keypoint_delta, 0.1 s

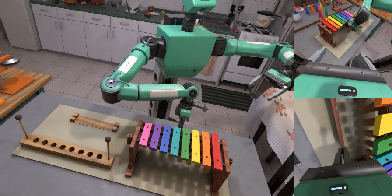R 237 675 652, -9 94 -34, -19 -35 -92, 7. L 602 453 734, -76 59 -29, -36 0 93, 110. Base. Camera 811, 6 60 80, 100 -10 0

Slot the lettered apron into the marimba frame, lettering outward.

R501501499500498494502503507 L500500500500500500500500500 B500500500
